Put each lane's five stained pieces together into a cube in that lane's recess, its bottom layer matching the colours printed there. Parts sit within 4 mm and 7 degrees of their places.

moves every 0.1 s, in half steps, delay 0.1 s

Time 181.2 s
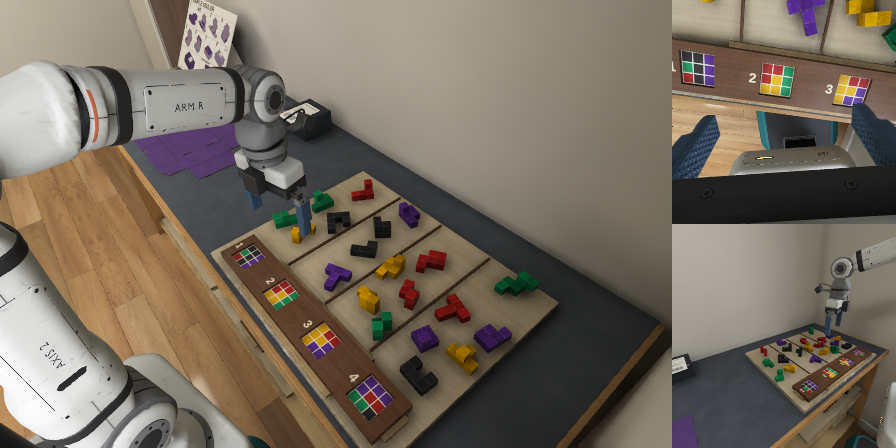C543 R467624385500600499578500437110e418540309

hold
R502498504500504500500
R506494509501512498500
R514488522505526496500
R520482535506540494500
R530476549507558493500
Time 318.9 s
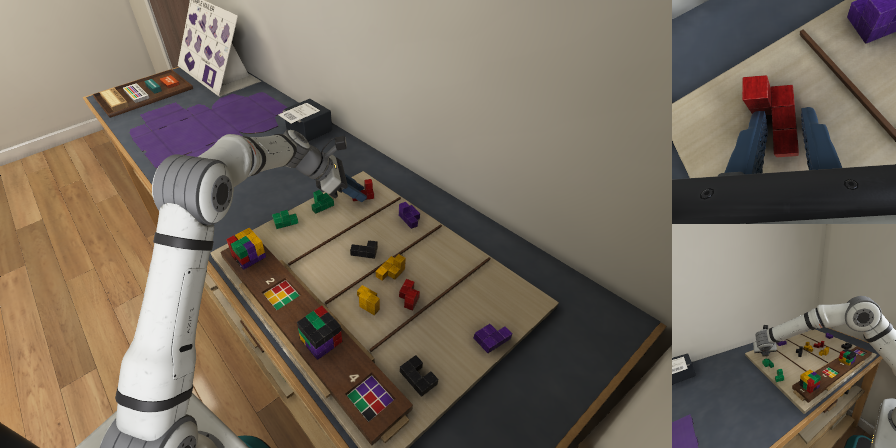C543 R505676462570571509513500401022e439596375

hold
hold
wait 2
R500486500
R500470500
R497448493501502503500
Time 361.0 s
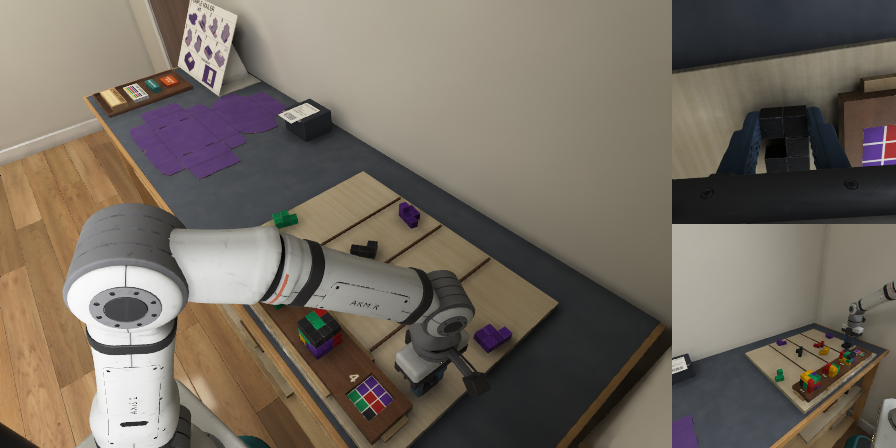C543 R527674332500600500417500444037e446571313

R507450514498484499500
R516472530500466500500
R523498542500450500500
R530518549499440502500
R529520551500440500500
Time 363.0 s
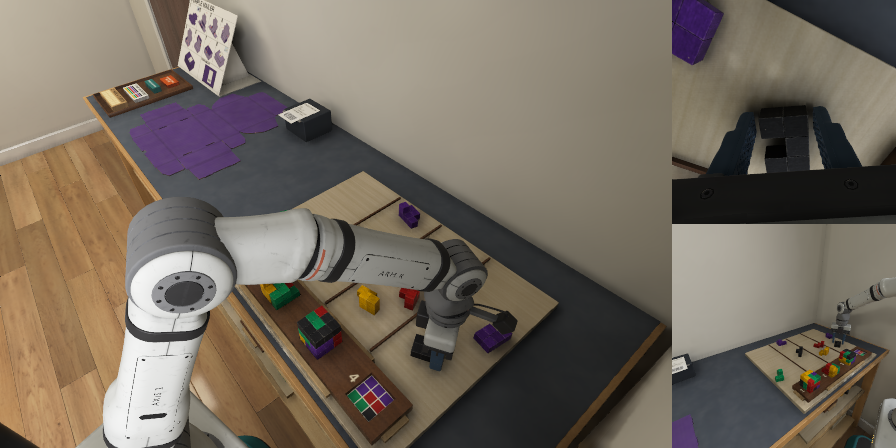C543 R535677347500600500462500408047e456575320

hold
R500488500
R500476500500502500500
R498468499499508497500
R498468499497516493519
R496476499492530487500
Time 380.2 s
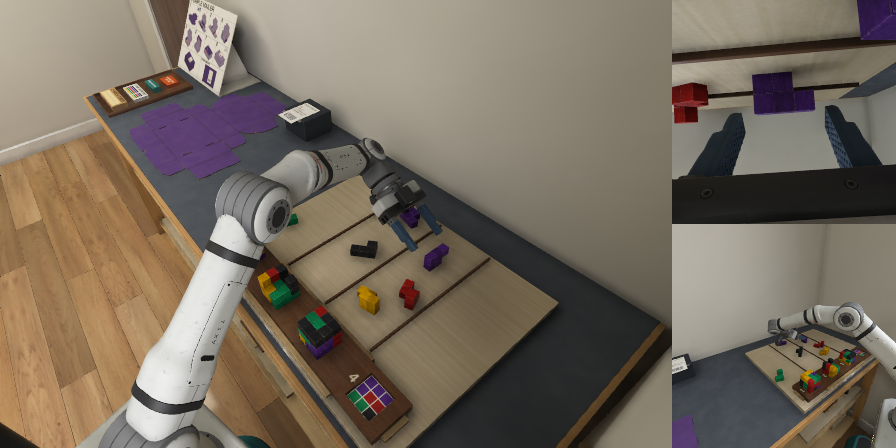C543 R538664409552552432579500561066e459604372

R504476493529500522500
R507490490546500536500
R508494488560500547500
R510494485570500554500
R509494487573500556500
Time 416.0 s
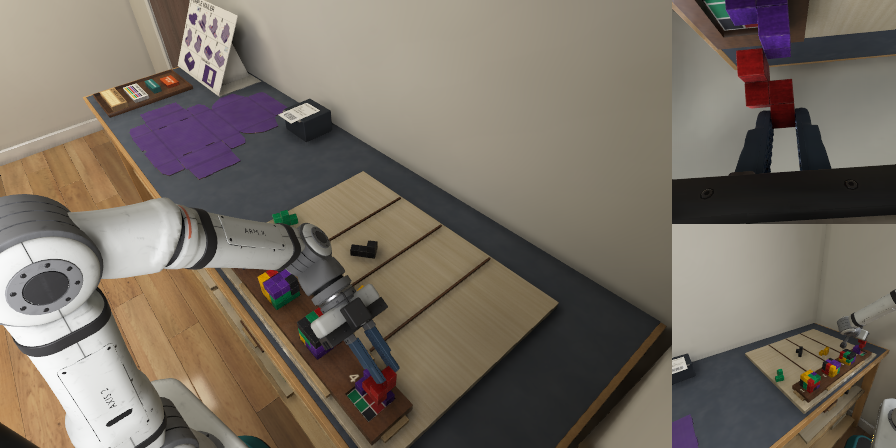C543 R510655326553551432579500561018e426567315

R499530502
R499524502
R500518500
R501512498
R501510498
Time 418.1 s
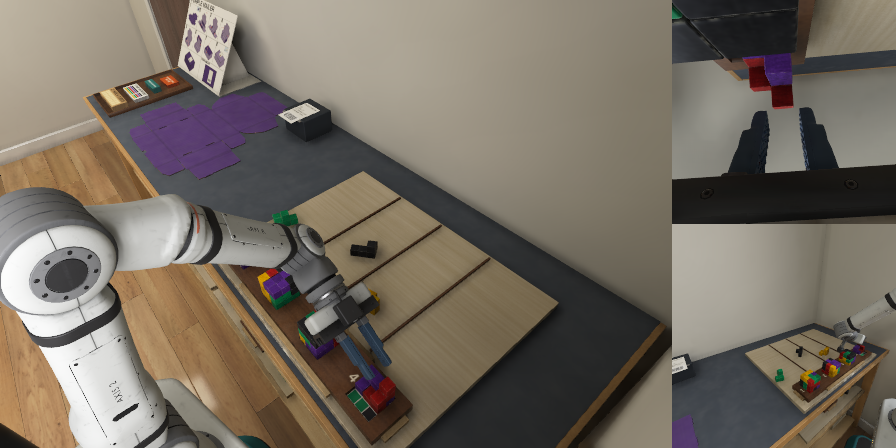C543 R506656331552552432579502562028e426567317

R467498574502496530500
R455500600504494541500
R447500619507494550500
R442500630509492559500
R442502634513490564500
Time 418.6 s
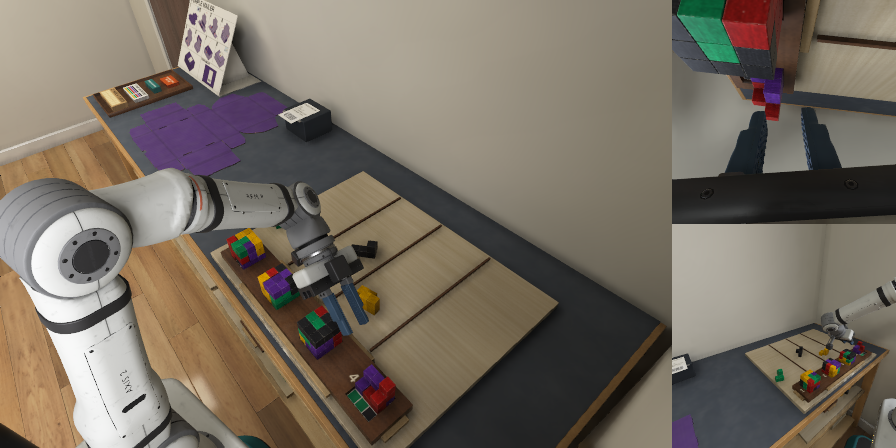C543 R495656355535569436571525566028e430569326

R440502633518488567500
R440500633519486568500
R440500633524482569500
R440502633527478571500
R440500633532474572500
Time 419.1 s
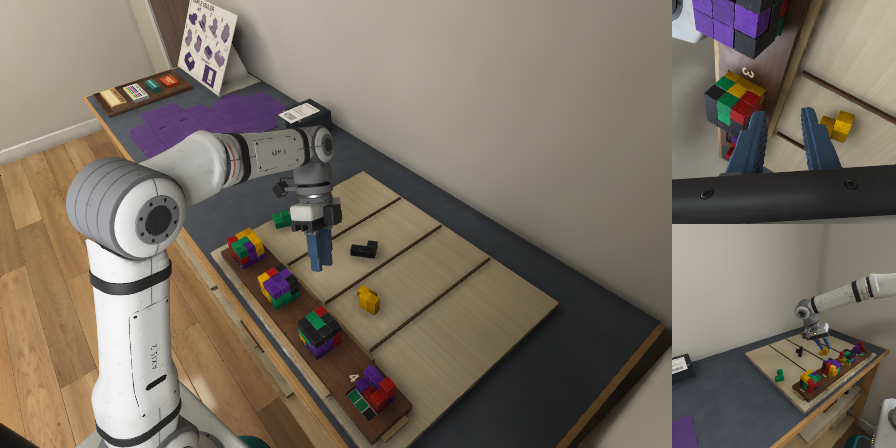C543 R479656390494587451538547579028e439576344

R442500634533472573500
R442500634537470571500
R441502631540468570500
R445502622541468564500
R453502606540470556500
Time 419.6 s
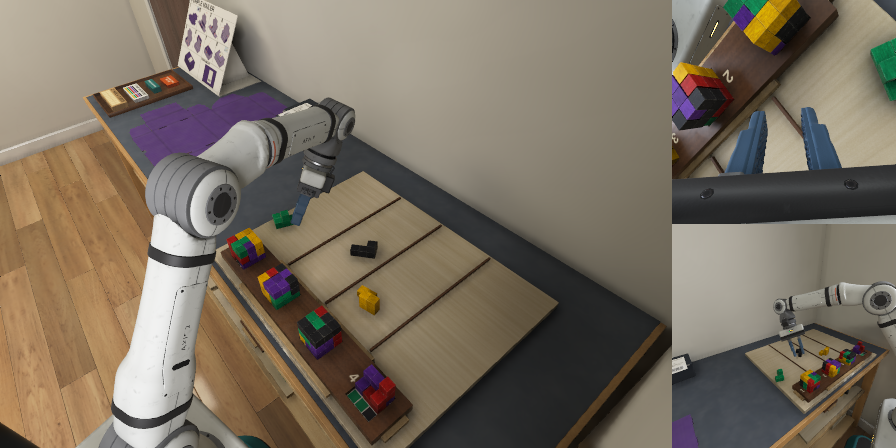C543 R464656424450581470488528595028e449591364

R465504580533478541500
R477510552523486527500
R487518527513494516500
R495524511
R499522502
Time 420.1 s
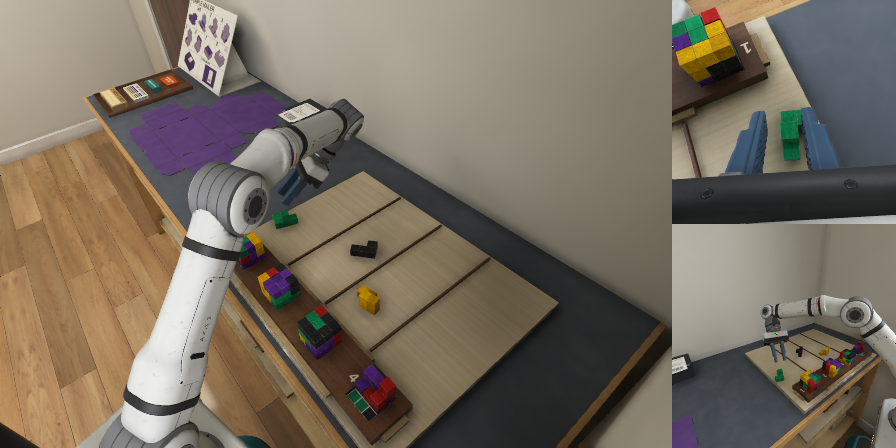C543 R457659440433571477469501595028e453600372

R501512498500500500500
hold
hold
hold
R500524500
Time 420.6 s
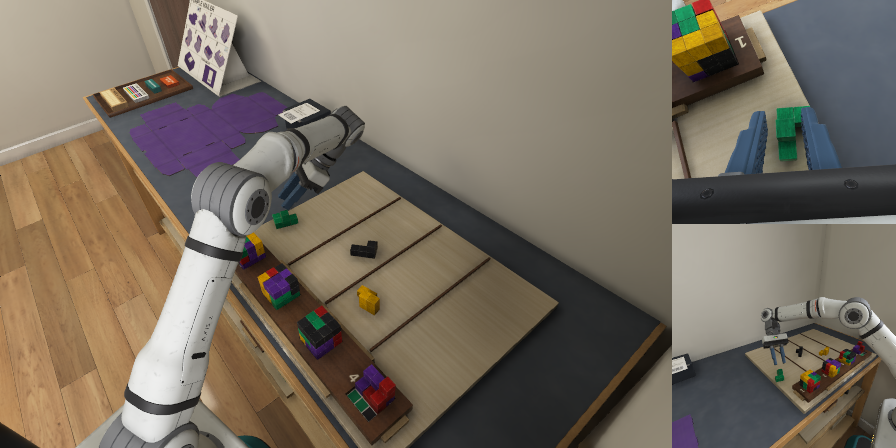C543 R457661440433570477469501595028e453600372

R498548499
R498558499500498500500
R500550500
R500540500
R500530500
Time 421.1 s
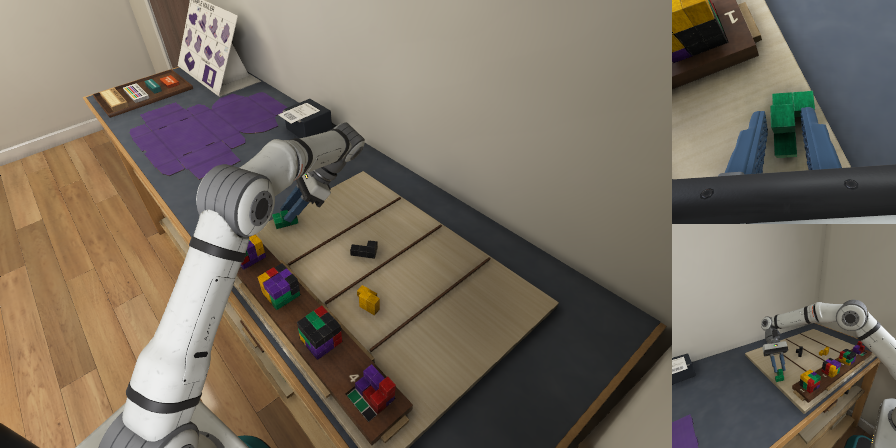C543 R457674440433570477468501595028e454603375

R500514500
hold
hold
R499500497500500500483
hold
hold
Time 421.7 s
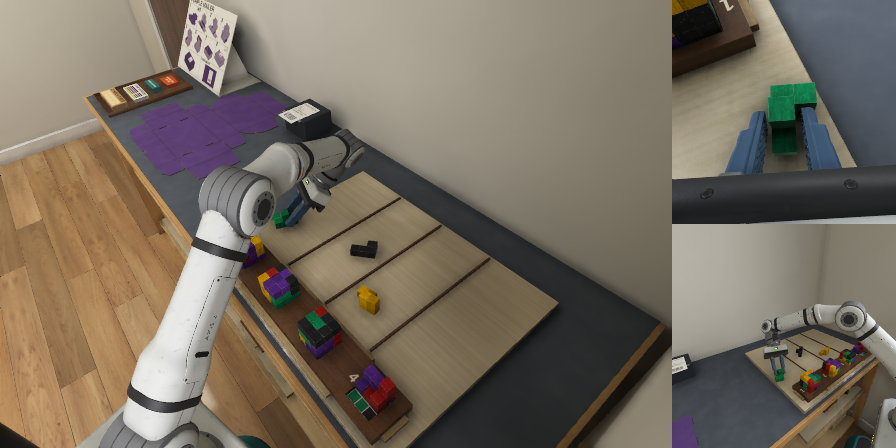C543 R457676440433571477468501595026e454603375

hold
hold
hold
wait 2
R500486500
R500468500
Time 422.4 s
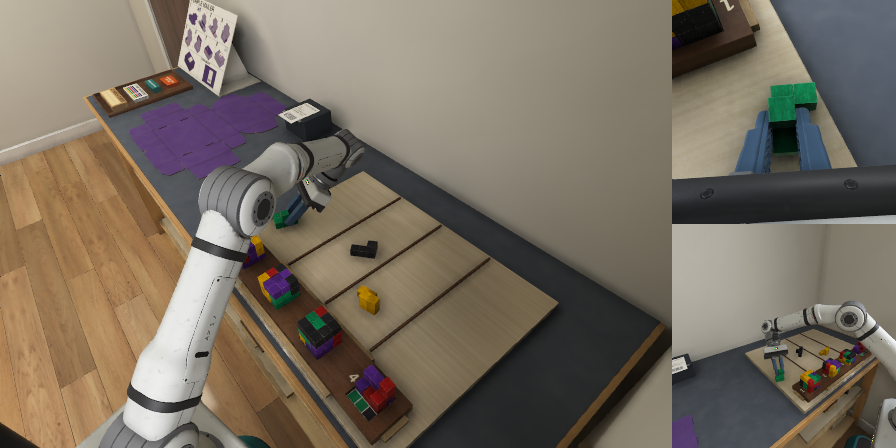C543 R457675440433571477468501595018e454603375

R500440500
R500416500
R500404500
R500408500
R501432496498504499500
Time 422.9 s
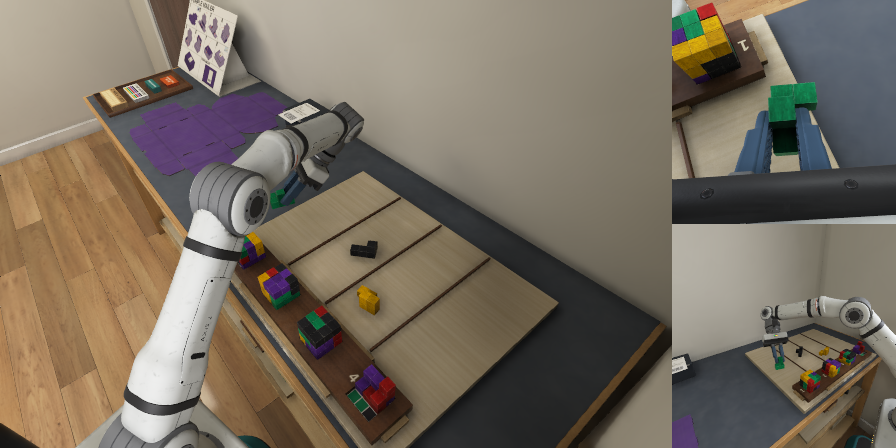C543 R457655440433571477468501595018e452599371

R502458489499508497500
R508478477503518492500
R515492460504528483500
R522498435503546473500
R528500415502560465500
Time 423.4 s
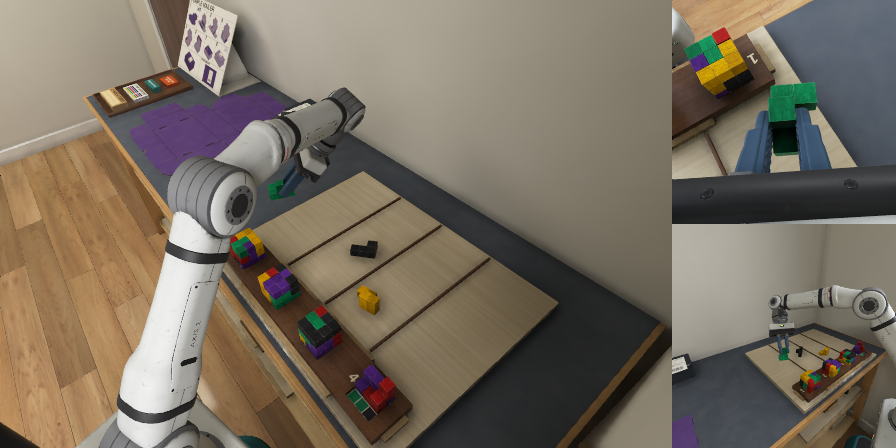C543 R460649432438578492490502599018e448586357

R535498398499570458500
R539498391491576456500
R540500390484580456500
R540500390479580459500
R538500389472578462500
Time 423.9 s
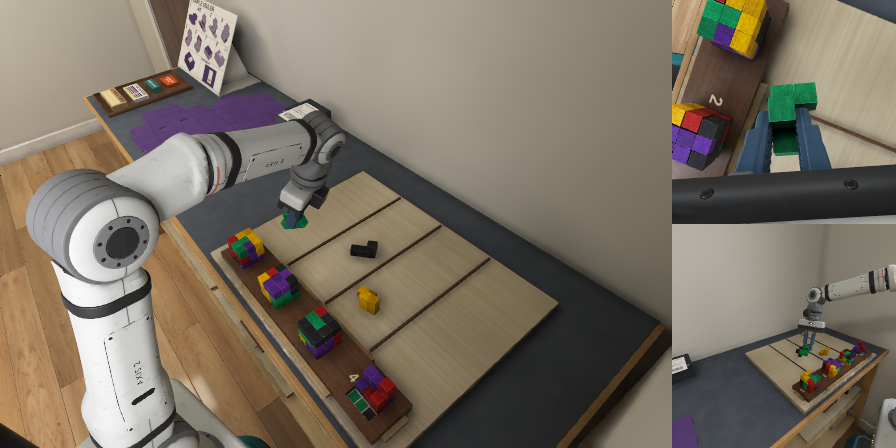C543 R470649404477596515556501583018e429568322

R538500389467578466500
R540500390461580472500
R541500388458580477500
R543500389455580484500
R541498388453580490500
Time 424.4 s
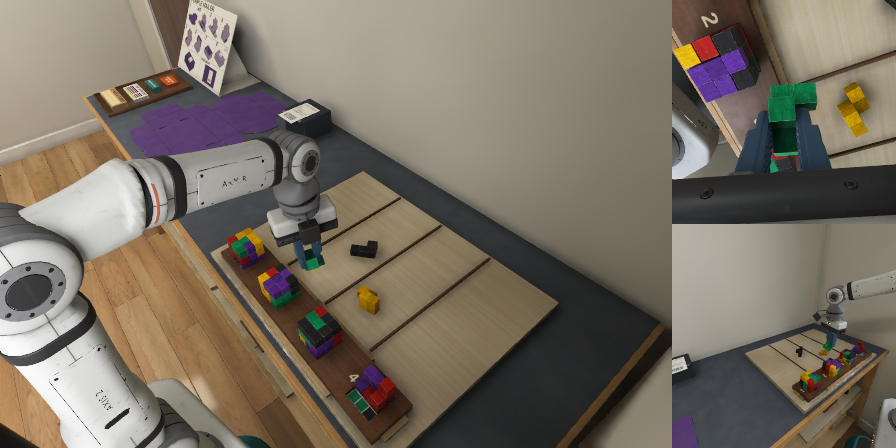C543 R480648374503599488597500525018e421567311

R540500390452580497500
R540500390452580504500
R541500388452580511500
R540498390454580518500
R537498397459576521500
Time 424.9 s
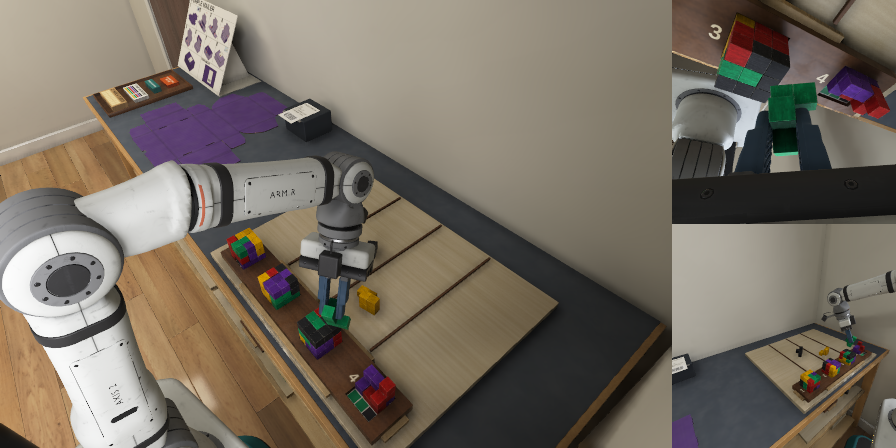C543 R490648345476586455589500454018e432568318

R533500407466568523500
R526500428474552521500
R519502450483536518500
R511514473491518511500
R505528489497508505500
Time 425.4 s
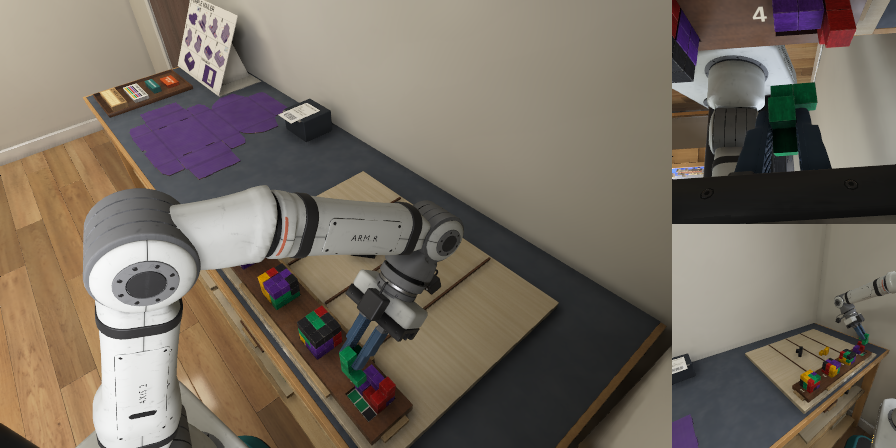C543 R496650328445571456562499421018e448572320

R501534498
R502534501
R500522500
hold
hold
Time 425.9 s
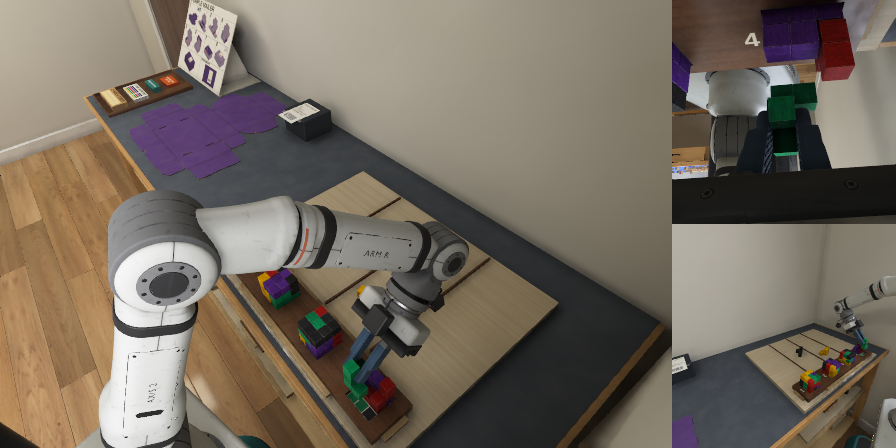C543 R496656328444570456561500421018e451574321

hold
R502508501
R502518501
R502526501
R500532500
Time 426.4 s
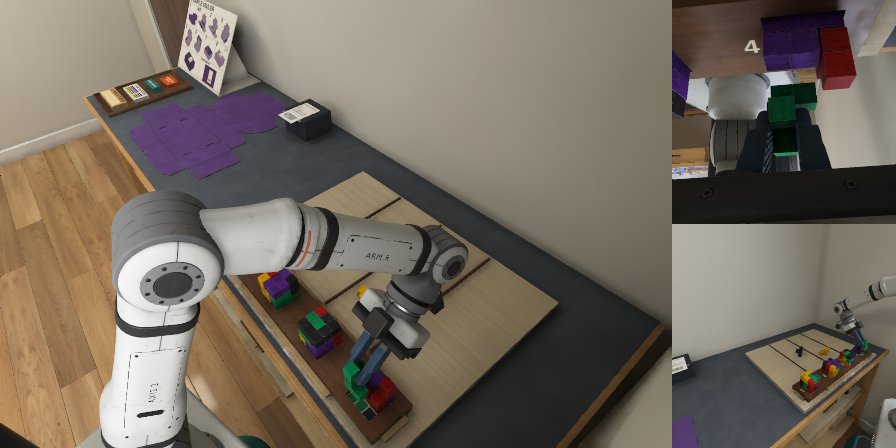C543 R496659328444570456561500421018e453574321

R500532500
R502530501
R502524501
R500518500
R498512499
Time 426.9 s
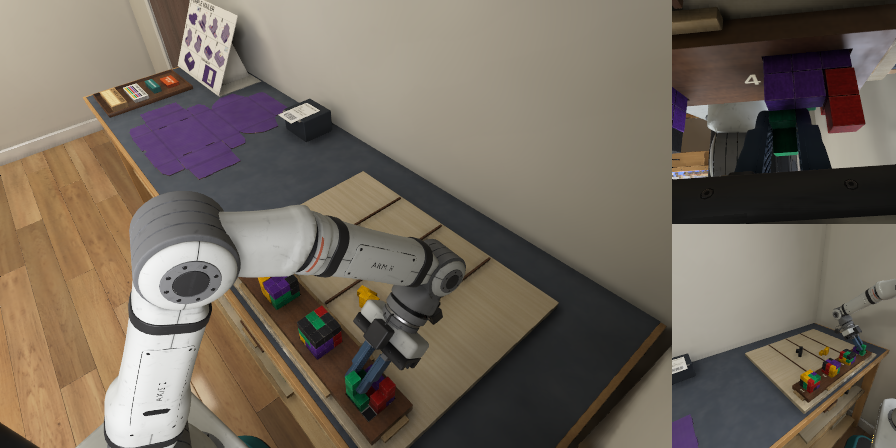C543 R496667328444570456561500421018e456576323

R498510499
hold
hold
R500502500500500500510
R500502500498500499506
hold
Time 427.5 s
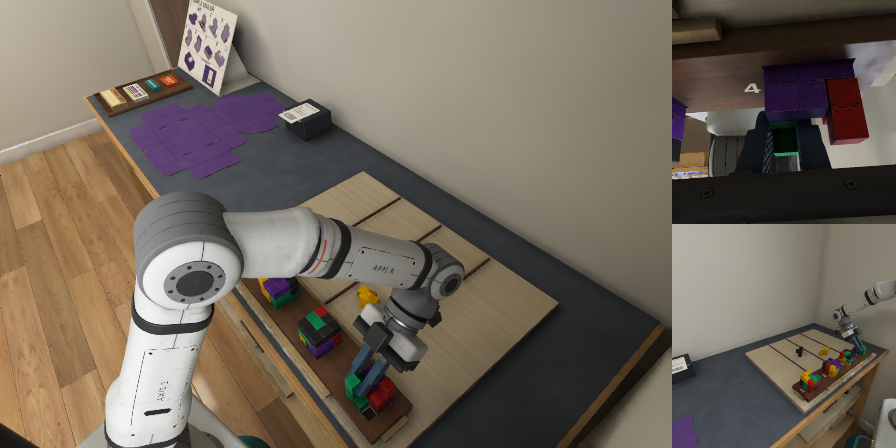C543 R496668328444570456561499421019e456576323

hold
R502498501
R507488507
R517476514
R530460523
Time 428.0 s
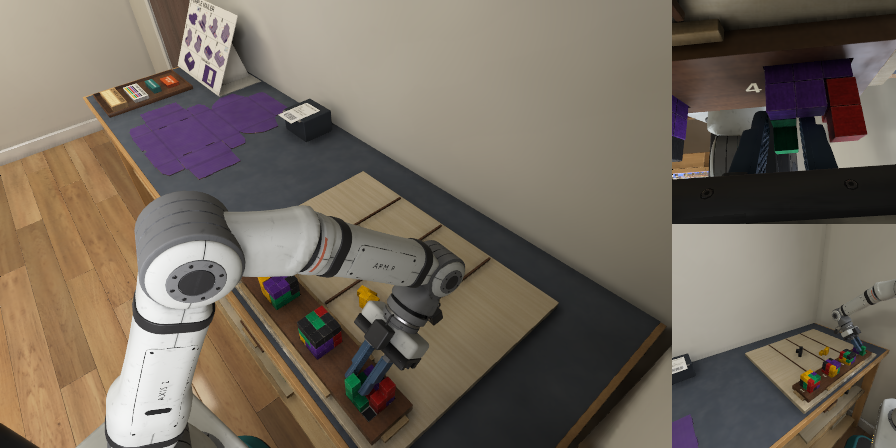C543 R498666329444570456561499421024e457576323

R539450531
R533456529502504501500
R522470522503512499522
R511486517501526498500
R501498520502542497500
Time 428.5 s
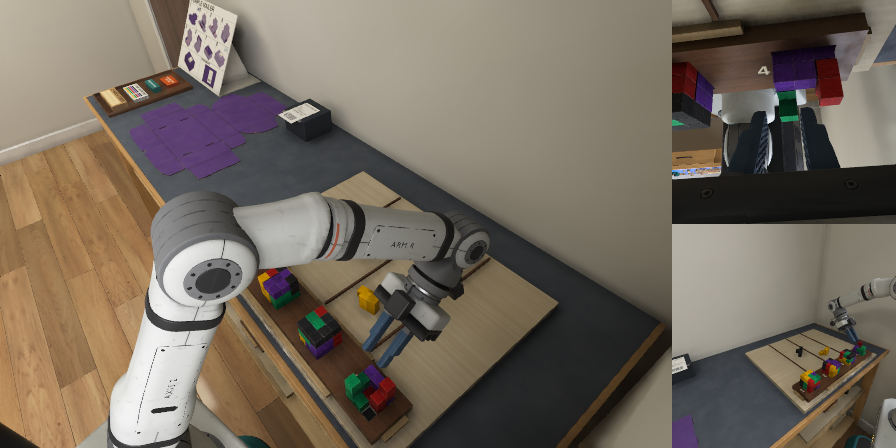C543 R505657336441571462554499416036e460578325

R496504524503562495500
R493504529503576492500
R493504532501586491500
R494506534500588493500
R494504534500590493500
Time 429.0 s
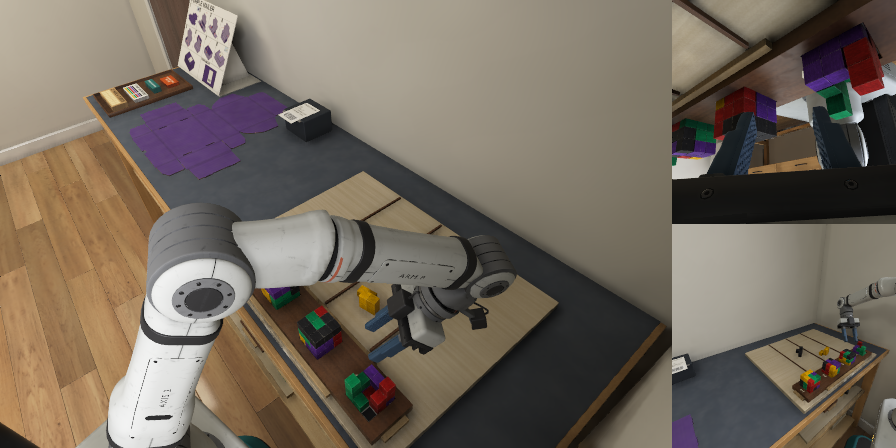C543 R504658344435575507488499401046e459576317

R494504534498590492500
R494504534497590491500
R494504534496590492500
R494504534494590494500
R494504534494590494500
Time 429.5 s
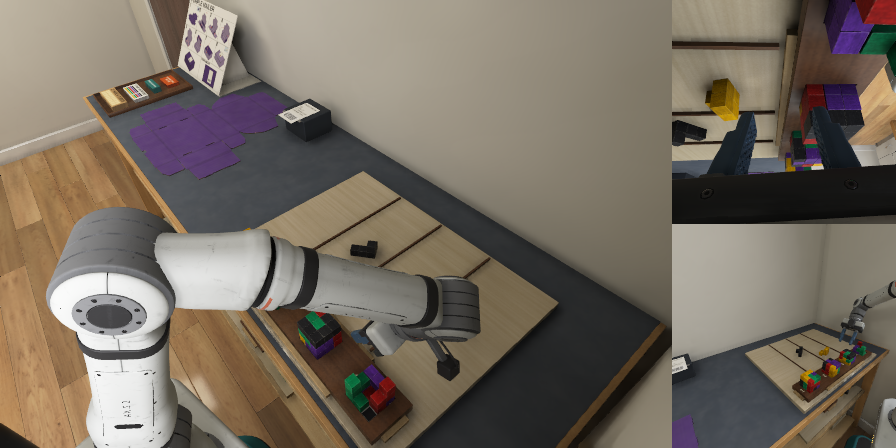C543 R502659353464580547419499441046e440569311

R494504534493590496500
R494504534494588498500
R494504534493588500500
R495504533493588500500
R494504530493580500500
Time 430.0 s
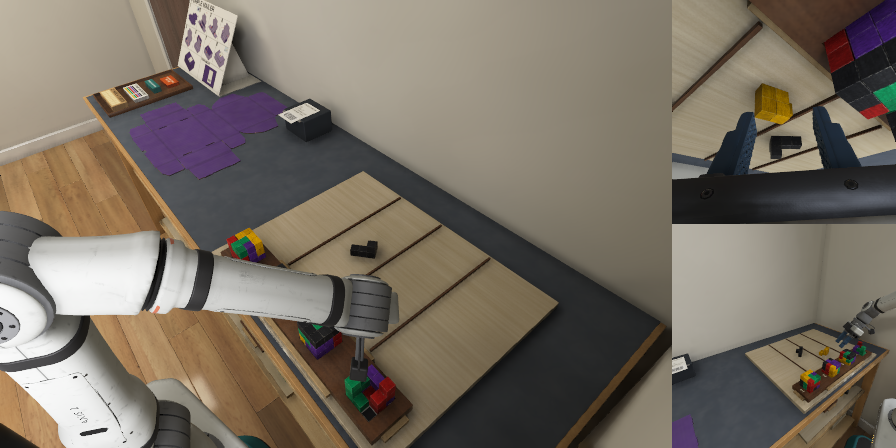C543 R500661362509585552402499518046e416566306

R495504526494570501500
R498502521496556502500
R499500516496542502500
R501500510499526502500
R498500506500516500500
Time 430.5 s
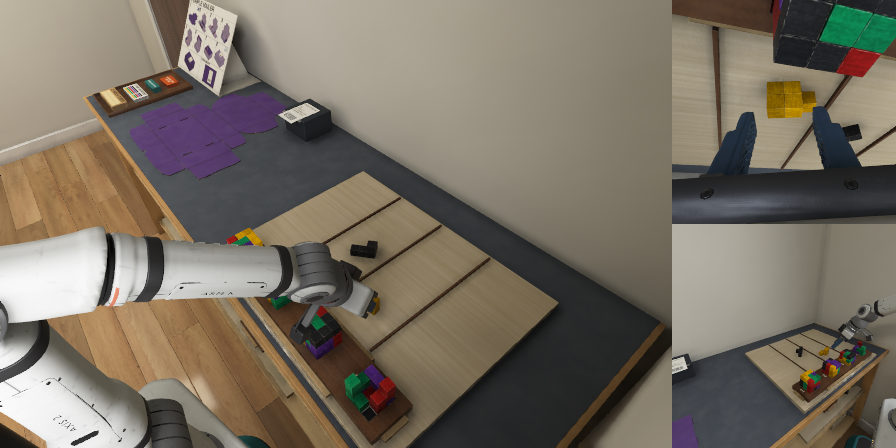C543 R500661367529587540419500559046e410567302

R499500502
hold
hold
R508526510499500502500
R515550520
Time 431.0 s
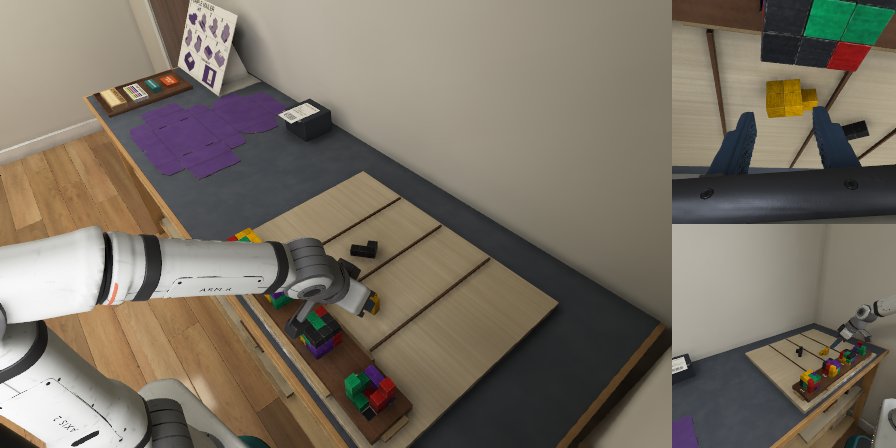C543 R500663368531587539421500562046e411567303

R522560524
R519552522
R514540519
R510530514
R506514506
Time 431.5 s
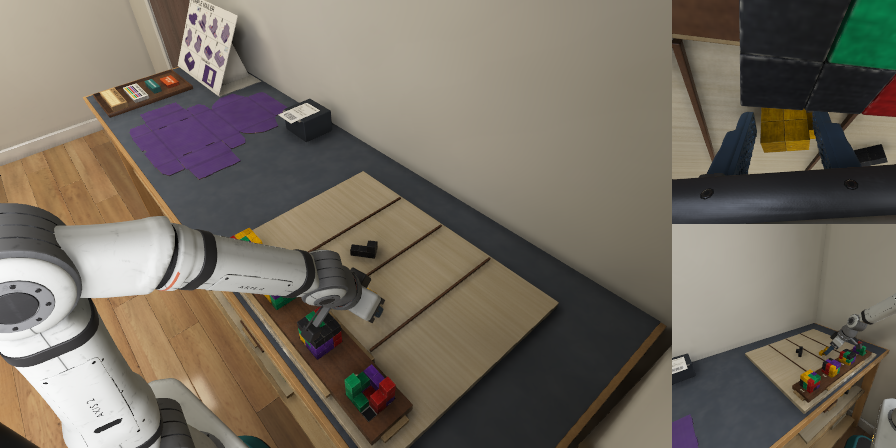C543 R504676373530587538421500562046e424567311

R502504501
hold
R498498499502500501483
hold
hold
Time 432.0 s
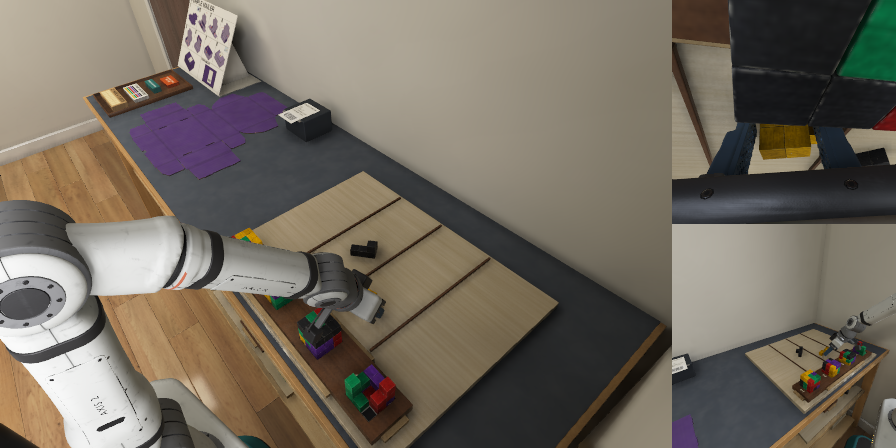C543 R504676373530587539421499562039e424567311

hold
hold
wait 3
R502484501
R503464499
R504448493493496503500
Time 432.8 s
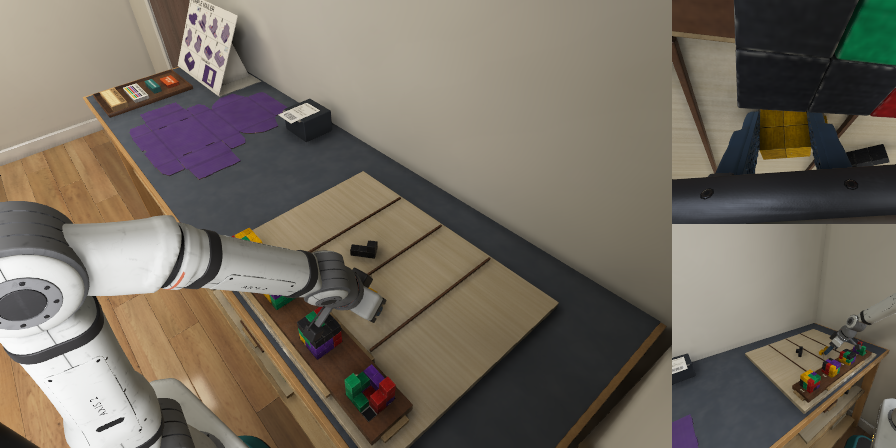C543 R505673374530587539421499562037e422567310

R508444484485490504500
R518460469471482512500
R527484453454474518500
R536500440436468524500
R539502430423464528500
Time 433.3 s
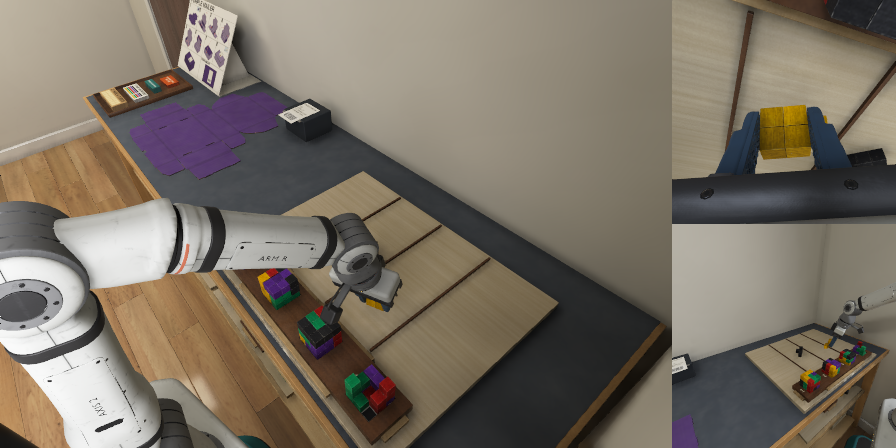C543 R510665364513598513411506545037e429567313

R541504429416466528500
R538504432412470528500
R535504437409478528500
R534502441409484528500
R531502451417488524500
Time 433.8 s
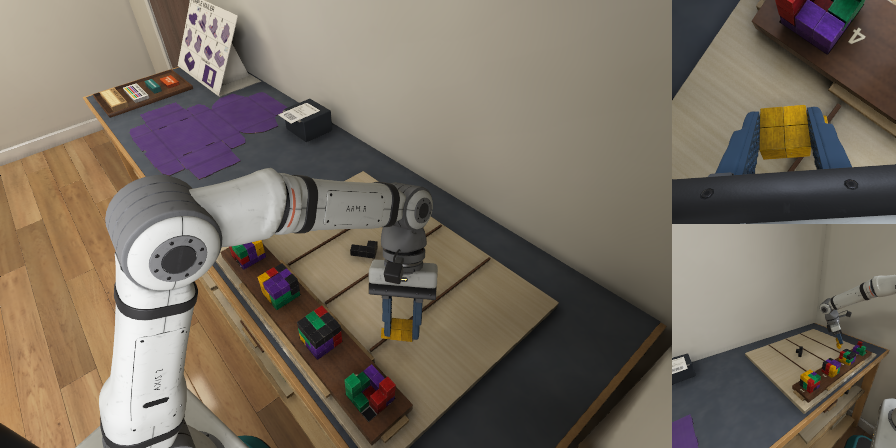C543 R520665347493580441402505517037e454577332

R524502461430492518500
R513502473451496513500
R508502484470500509500
R503500492486500503500
hold
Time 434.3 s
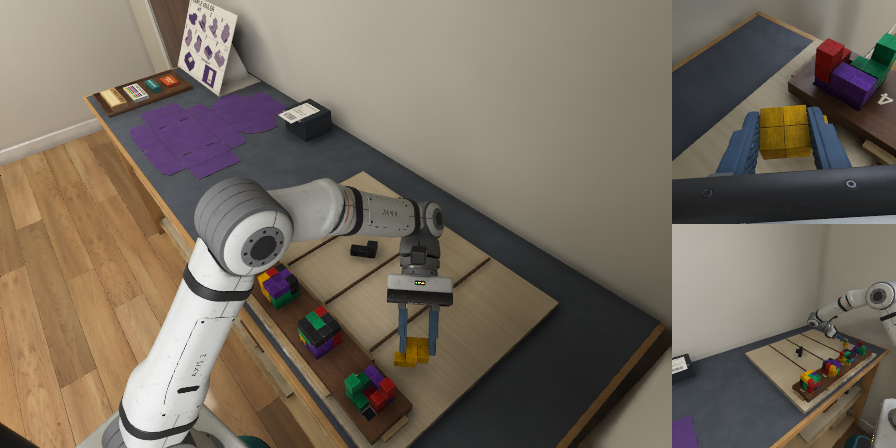C543 R524665340489550414401500513037e466587343

hold
hold
R500514500
R498526499
R498528499
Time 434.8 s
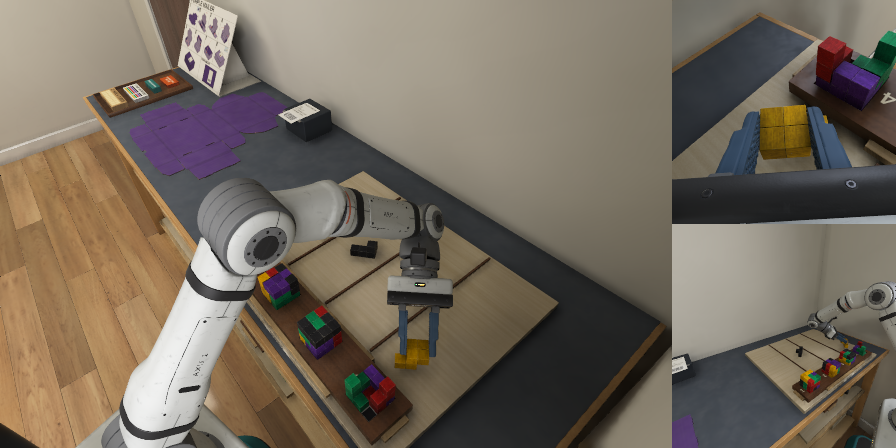C543 R524668340489550414401500513037e467588343

R500520500500500500510
R500512500
hold
hold
hold
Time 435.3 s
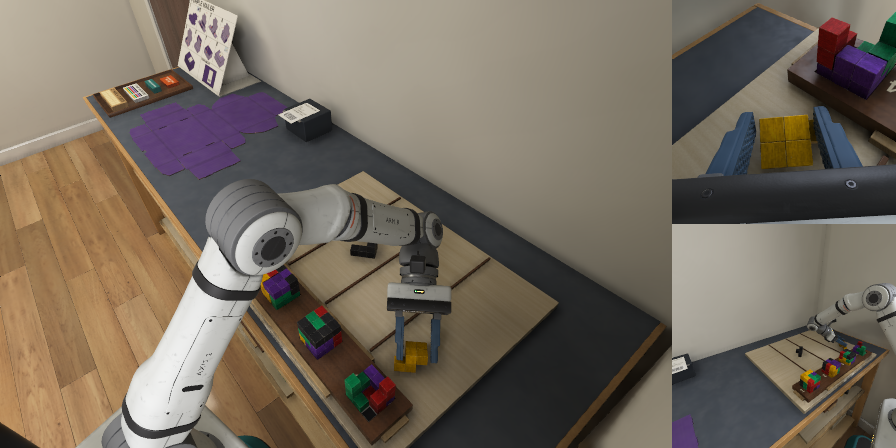C543 R523671340489550414401500513047e468589344

hold
R500488500
R500474500502500501500
R499466497508498498500
R499468494518500498500
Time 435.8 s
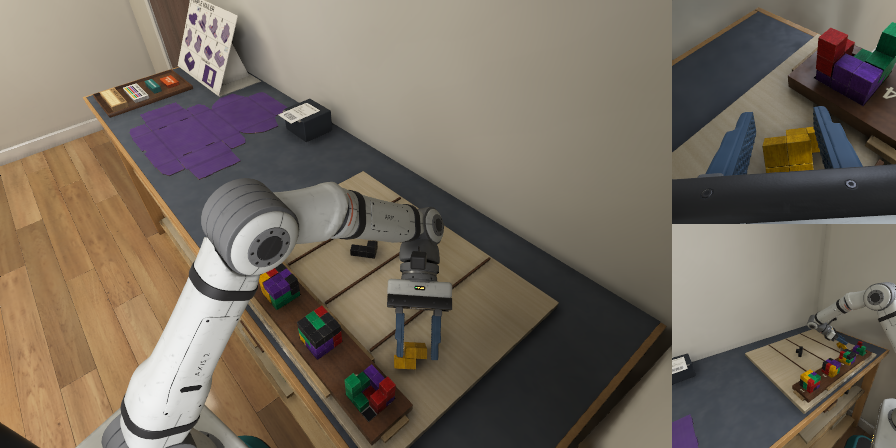C543 R524667340489552415401500512047e466587342

R498474492534500496500
R499484490549500495500
R497486486566500491500
R498486484576500491500
R498482484583500491500
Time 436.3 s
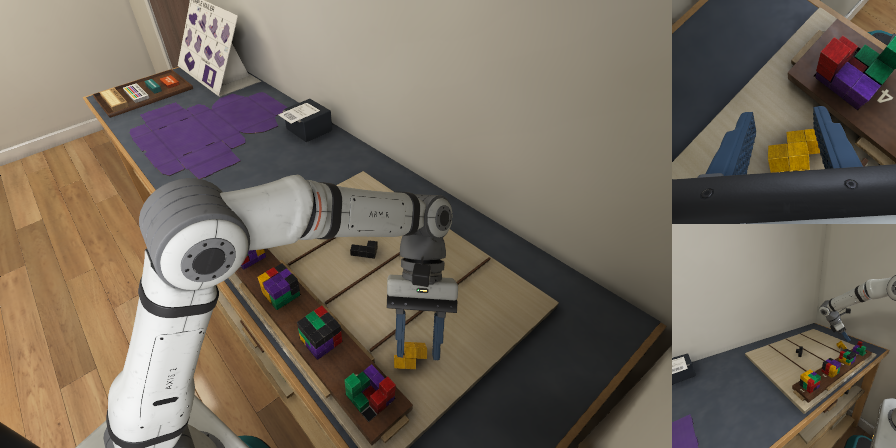C543 R523662337493586449401499513047e451574325

R497482486586500490500
R497482486584500489500
R497484486582500490500
R499484487579500490500
R499484487573500491500
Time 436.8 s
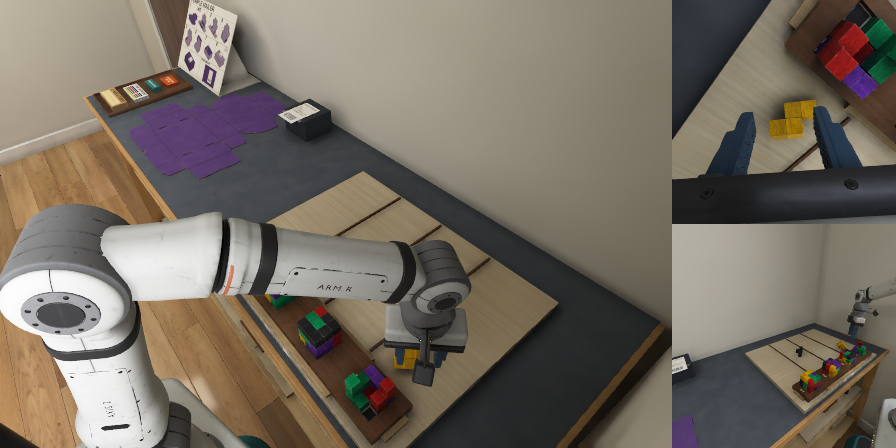C543 R523658333502598521401499513047e434568309

R499486490563500492500
R500490493552500494500
R499492494537500496500
R499494497524500497500
R500498500
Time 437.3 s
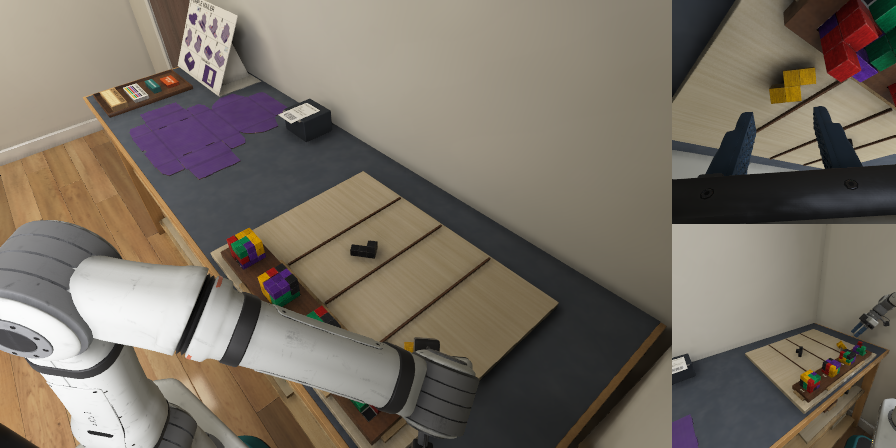C543 R522655331507580559401499513047e434568305

hold
hold
hold
R501516513500498500500
R502532526500496500500
